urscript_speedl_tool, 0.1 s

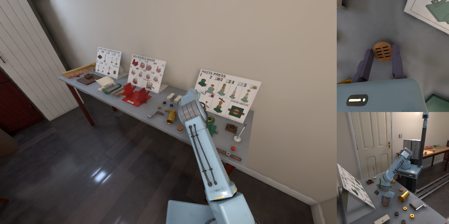R 156 616 773, -3 88 47, 100 0 6, 38. Base. Camera 641, 0 65 76, 100 0 0

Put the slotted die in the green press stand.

speedl(in_tool([0.000, 0.036, -0.170, -0.13, -0.02, 0.23]), a=5)
rq_move(152)
set_base([0.000, 0.000, 0.00])
